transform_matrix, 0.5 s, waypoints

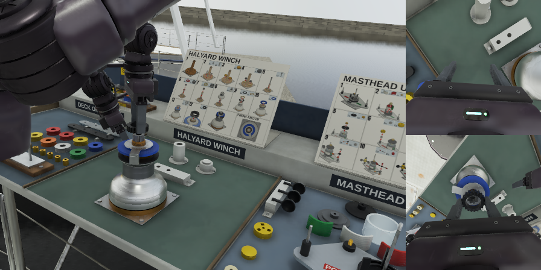R 433 -66 221, 0 0 -100, 61 80 0, 52. L 571 96 83, 34 -25 -91, -60 -80 0, 80. Base. Camera -148 -561 501, 82 44 -37, 50 -86 8
right matrix: -0.796 0.605 0.000 0.433 0.605 0.796 0.002 -0.066 0.001 0.002 -1.000 0.221; gripper: 0.052
left matrix: 0.721 -0.604 0.340 0.571 -0.549 -0.797 -0.253 0.096 0.423 -0.004 -0.906 0.083; gripper: 0.080
base: 0.000 0.000 0.000

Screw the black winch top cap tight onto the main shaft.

right matrix: -0.795 0.607 0.001 0.433 0.607 0.795 0.004 -0.068 0.002 0.004 -1.000 0.221; gripper: 0.041
left matrix: 0.720 -0.604 0.340 0.571 -0.549 -0.797 -0.252 0.095 0.423 -0.006 -0.906 0.083
